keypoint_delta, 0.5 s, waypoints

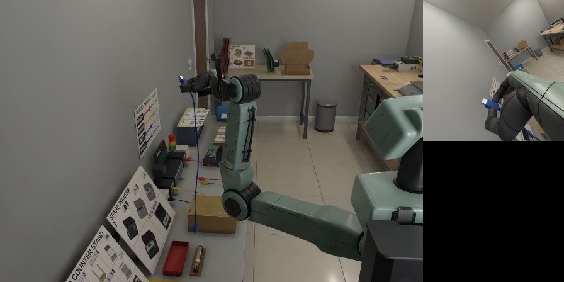R -97 306 1127, -91 26 32, 33 0 94, 4, tips 23 39 128, 24 69 131, 8 54 75, -14 52 67. Base. Camera 1059, -1 40 92, 100 3 0

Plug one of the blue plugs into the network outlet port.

R500500500502500504499500496t502509496i502490494m500500500r500500500 B500500500
